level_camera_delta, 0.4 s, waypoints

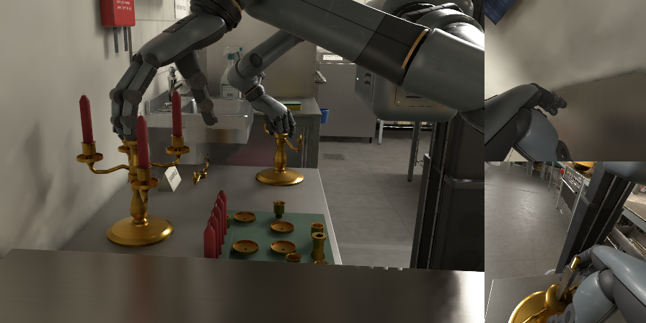R 122 326 1353, 18 94 29, 78 4 -63, 32, tips 17 13 124, 26 79 125, 6 44 75, -13 40 66. L -94 119 556, 0 100 0, 86 0 51, 96, tips 17 13 122, 29 -106 123, 6 -107 125, -18 -107 121. Base. Camera 1280, 0 30 95, 100 -1 0

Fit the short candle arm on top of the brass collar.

R473486471499487501499t500501500i500500500m500500500r500500500
